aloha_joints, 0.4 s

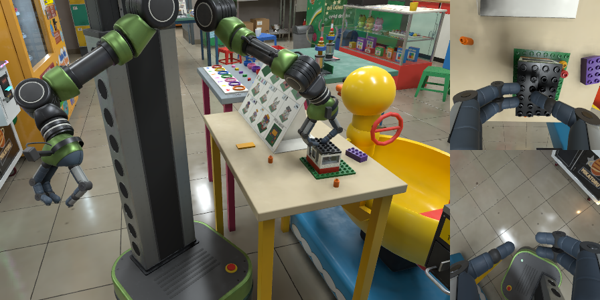R joints 94 -34 102 48 -81 33, 188 -381 120, 25 -34 -91, -86 -51 -4, 30, tips 0 -24 130, 12 23 131, -12 23 131. L joints 6 -14 87 -40 -53 -108, 375 308 82, 0 0 -100, 52 85 0, 14, tips 0 16 130, 12 -15 131, -12 -15 131. Torso joints 816. Base. Camera 861 -494 542, -67 58 -46, 67 74 -3
[0.104, -0.249, 1.512, -0.695, -0.920, -1.889, 0.11, 0.000, 0.016, 0.130, 0.012, -0.015, 0.131, -0.012, -0.015, 0.131, 1.636, -0.601, 1.773, 0.840, -1.413, 0.572, 0.23, 0.000, -0.024, 0.130, 0.012, 0.023, 0.131, -0.012, 0.023, 0.131, 0.816, 0.000, 0.000, 0.000]

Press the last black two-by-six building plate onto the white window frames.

[0.109, -0.235, 1.466, -0.708, -0.894, -1.869, 0.00, 0.000, 0.004, 0.123, 0.012, -0.006, 0.127, -0.012, -0.006, 0.127, 1.631, -0.602, 1.775, 0.840, -1.410, 0.576, 0.24, 0.000, -0.024, 0.130, 0.012, 0.023, 0.131, -0.012, 0.023, 0.131, 0.815, 0.000, 0.000, 0.000]
